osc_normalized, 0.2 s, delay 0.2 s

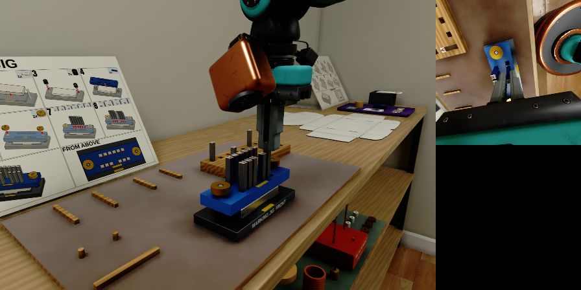R 514 -149 126, 0 0 -100, -100 3 0, 9. Camera 288 272 258, 60 -75 -28, -79 -62 -1

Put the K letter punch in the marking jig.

[0.000, -0.001, -0.031, 0.000, 0.000, 0.000, 1.00]
